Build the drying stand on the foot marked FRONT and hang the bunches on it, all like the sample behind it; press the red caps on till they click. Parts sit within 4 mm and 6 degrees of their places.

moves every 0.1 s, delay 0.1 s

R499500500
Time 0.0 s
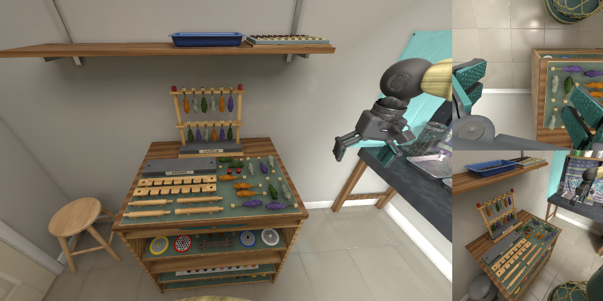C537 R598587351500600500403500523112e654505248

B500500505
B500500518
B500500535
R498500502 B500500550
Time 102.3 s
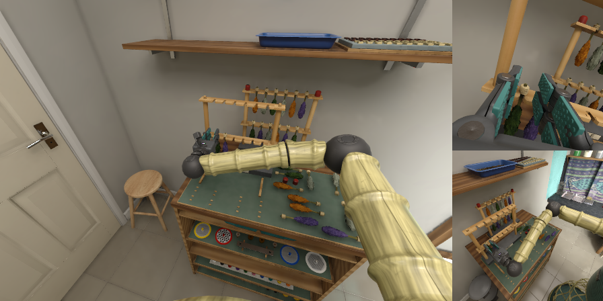C537 R483610425524499597597496476028e583579348

R504503490500485489500
R508503490500485489500
R509504489500485488500
R511505489499485488500
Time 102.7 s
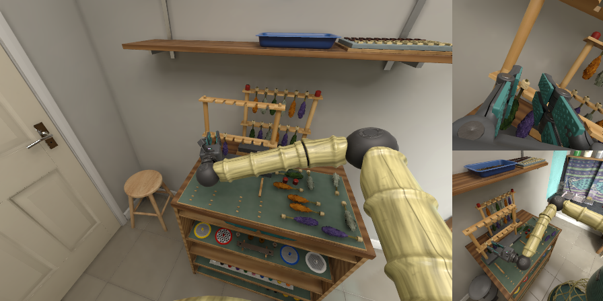C537 R485612420502497600598481498028e594572344

R514506489499485488500
R516506489499485488500
R517506490499486488500
R519507490498486488500
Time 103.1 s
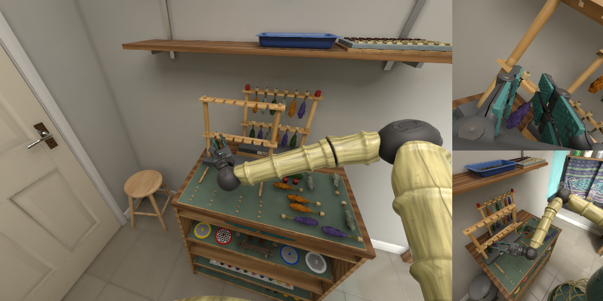C537 R492615414477500597590462521028e610561336

R520508490498485488500
R522508490498486488500e530475477
R524508490498486487500
R523508491498486487500
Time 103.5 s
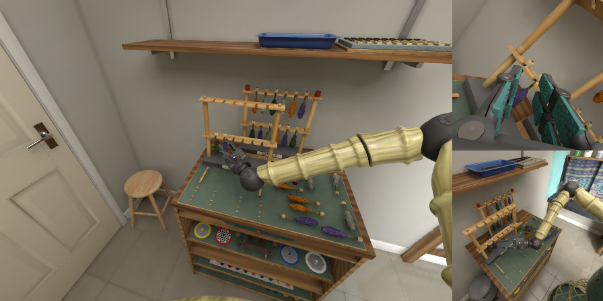C537 R500618410460508591577449538028e620554329

R524509491498486487500
R526509492498486487500
R527509492497487487500
R528509492497487486500
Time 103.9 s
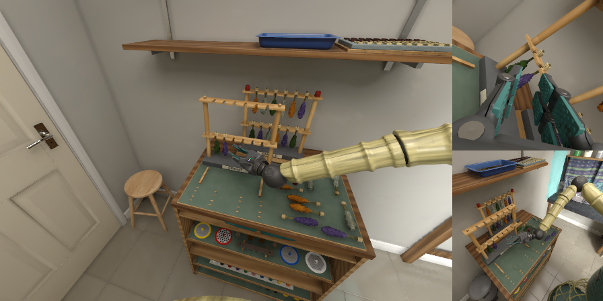C537 R513623405443521580553436555028e635544315

R528509493497487486500
R529509494497487486500
R530510495497487486500
R530509495498487487500
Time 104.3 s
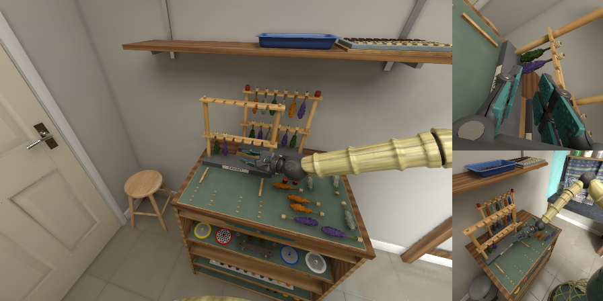C537 R524627403436535568531430565028e642541306

R530509496498487487500
R531510497497487486500
R531509498497487486500
R531509498497488486500
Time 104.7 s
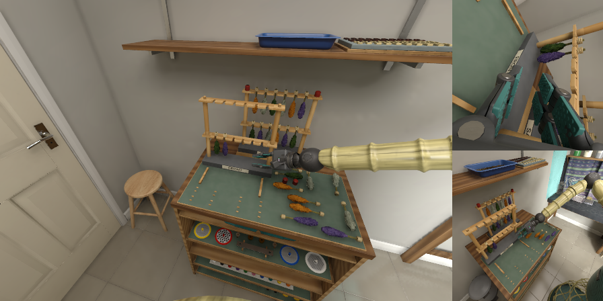C537 R537631401433551554503429571028e650543297

R531509498497488486500e510506489
R532508500498487486500e508505491
R532509502498488486500e503501496
R532508503497488485500e500500500
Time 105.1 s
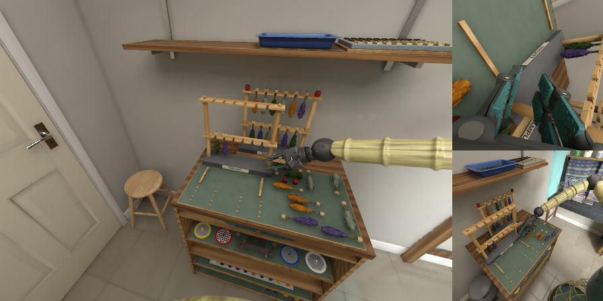C537 R552635400436566539475434571028e655546292

R531507503497488485500
R531507504497488485500
R531507505498488485500
R532507507498488485500
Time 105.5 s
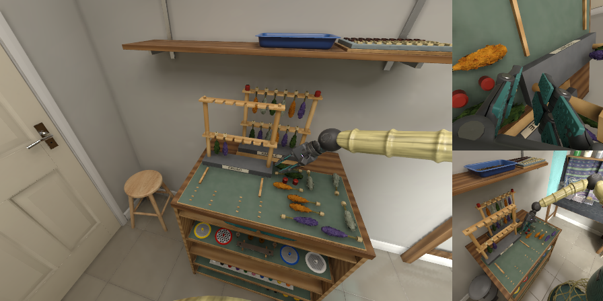C537 R566638401446580525449445567028e655545292

R532506508498488485500e490494511
R531506510497488485500
R531507511497489485500
R531506513498489485500
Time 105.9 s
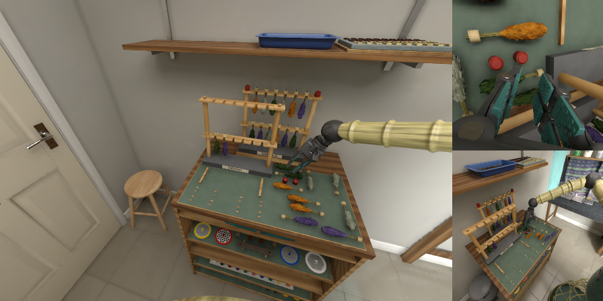C537 R581641405461591513428461557028e651543296

R530505514498488485500
R530504515498488485500e483496517
R530504517498488485500e482497518
R529504518498488485500e480497520
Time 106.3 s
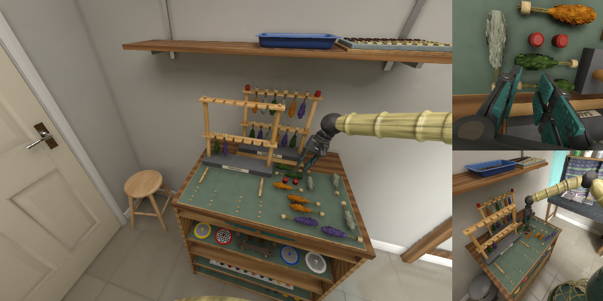C537 R595643410480598504413480544028e645540303

R525503517499490486500e481496518
R519502515499492489500
R513501511499494492500
R507501507500496495500
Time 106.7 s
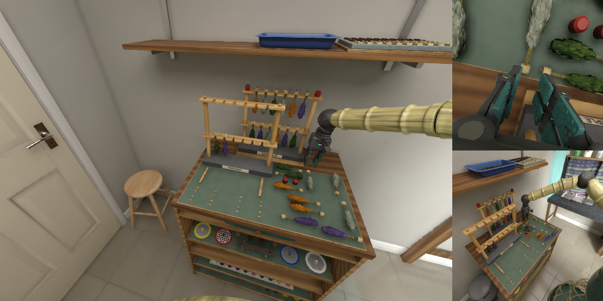C537 R606644417498600499405498531028e637540311

R503500503
R500499501
hold
R499500500500500499500
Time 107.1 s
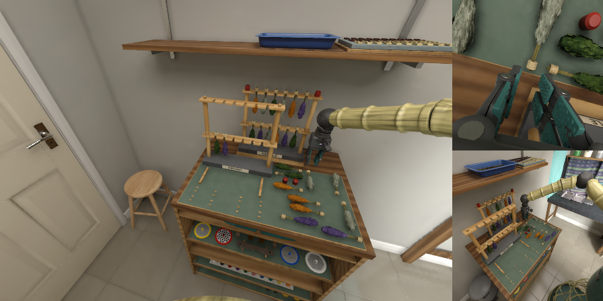C537 R607644418500600500404500529028e636539312

R499501500
R499508501
R499517502
R499523501500499500500e500513506
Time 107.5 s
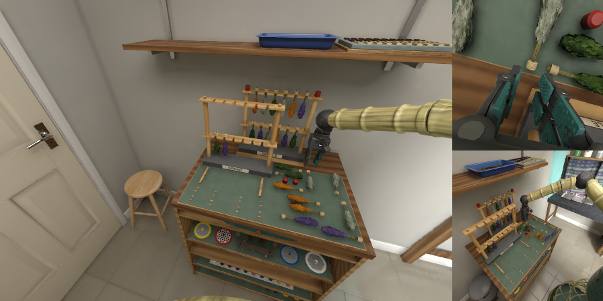C537 R607647418500600500404501529028e636540312

R499523500e501514505
R499519500
R499512500
R499507500
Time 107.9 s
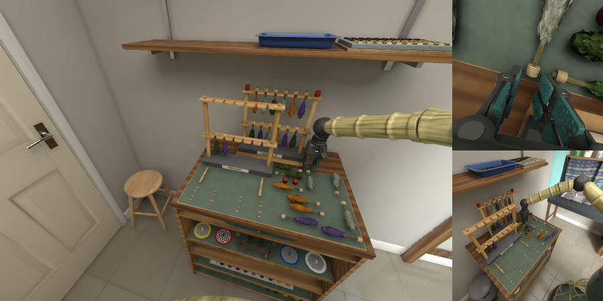C537 R607656419500600499404500528028e635545315

R500503500
R500501500
R500500499500500500486
hold
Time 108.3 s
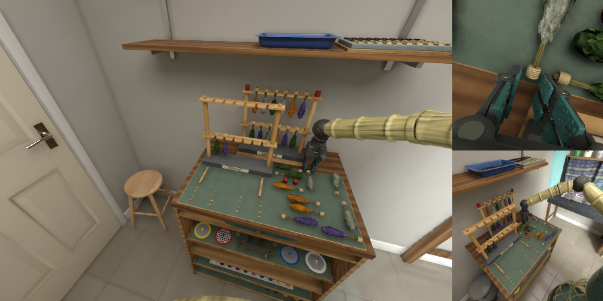C537 R607657418500600499404500528027e635546315

R499499500
hold
R499498500
R500491500
R500482499501500499500
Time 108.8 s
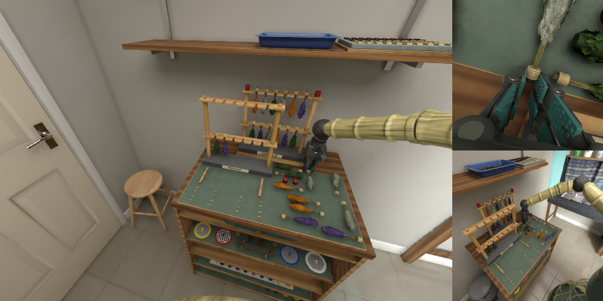C537 R607657418500600499404501528016e635545315

R499473497504500498500e504481489
R496468494508501496500e506473483
R490466489512501493500e504463478
R483467484515500492500e501458475
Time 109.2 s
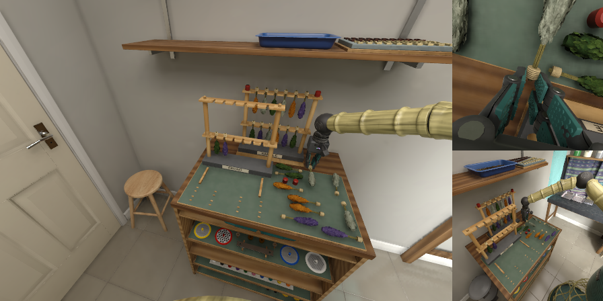C537 R606645417505600508404503529016e636533308

R475468480516500493500e496455475
R469469478517500493500e489454477
R464471479517500494500e483456482
R461474480516500494500e478460487
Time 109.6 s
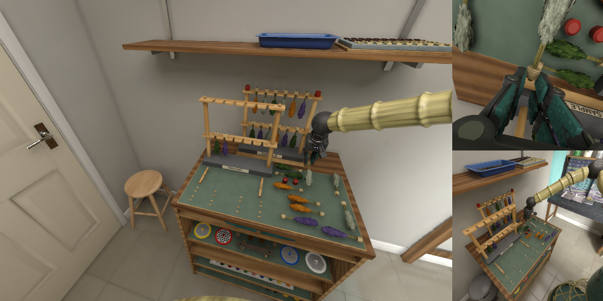C537 R596633410515594530405506530016e634518300

R458476483516500494500e475465493
R456478485517500494500e475473498
R454480487517500495500e476481503
R453482490517500495500e476488509
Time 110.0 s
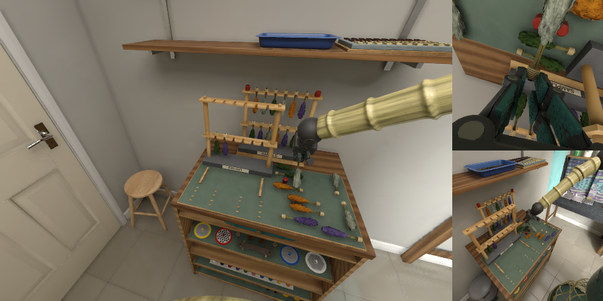C537 R579622402524582553405507531016e624503296

R453484495517500495500e474494516
R452486498517500495500
R450488501518500496500
R450489505518499496500
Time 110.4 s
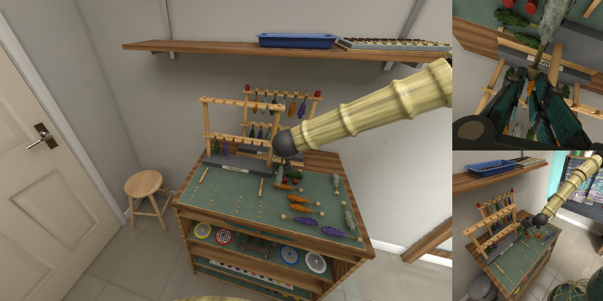C537 R558615399529563572406506533016e612499302

R451491509518499495500
R451493512518500495500
R450495516518500495500
R451497520518499495500
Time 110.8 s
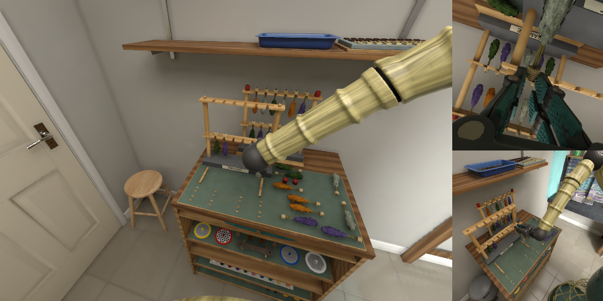C537 R534610404532537587406504533016e586503319

R453499524518499496500
R455500525517499496500
R462501524514499496500e455525523
R469501521512499497500
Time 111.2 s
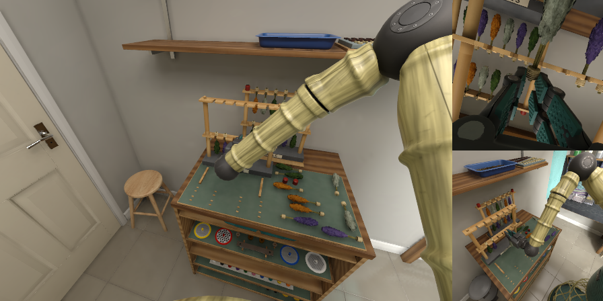C537 R516610413533514593406502533016e568510329

R480501515508500498500
R489501509505500499500
R496500504
hold
